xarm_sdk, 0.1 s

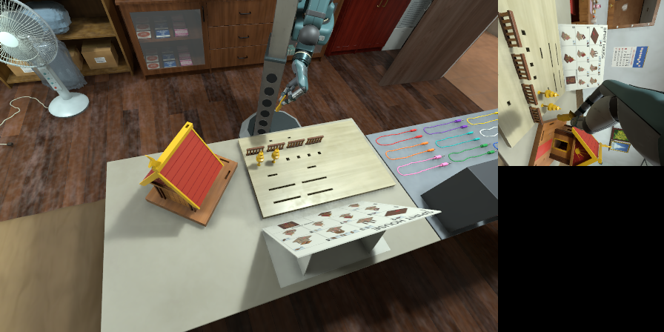R -45 -590 1034, -57 -43 -70, 56 -83 5, 0, tips 15 38 124, 16 54 126, 7 45 64. Base. Camera -107 -1264 1588, -2 55 -84, 98 16 8
arm.set_servo_cartesian([-45.4, -589.6, 1033.9, 175.7, 45.3, 30.7])
arm.set_gripper_position(0)
arm.move_thumb(15.3, 37.6, 124.2)
arm.move_index(16.2, 54.2, 125.8)
arm.move_middle(6.5, 44.5, 63.7)
base.move(0.0, 0.0, 0.0)

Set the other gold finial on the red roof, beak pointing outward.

arm.set_servo_cartesian([-44.9, -589.8, 1033.8, 175.7, 45.3, 30.7])
arm.move_thumb(16.3, 45.1, 122.0)
arm.move_index(17.1, 47.8, 123.0)
arm.move_middle(6.5, 44.6, 63.6)
base.move(-53.0, -1.3, 3.0)
